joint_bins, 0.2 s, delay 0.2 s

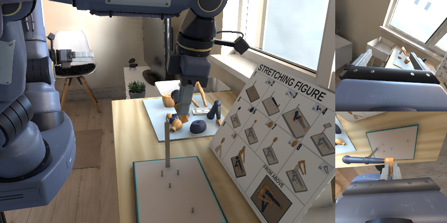R joints 27 22 26 74 160 -93 4, 459 -329 238, -12 17 -98, -10 -98 -16, 10. L joints 94 0 -12 145 86 91 34, 230 433 204, 98 19 -9, 21 -92 32, 110. Torso joints 415. Base. Camera 317 -891 462, 18 91 -38, 98 -20 -2

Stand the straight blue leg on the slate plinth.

122 153 112 95 121 99 108 0 128 127 128 128 128 128 129 255 127 128 128 128
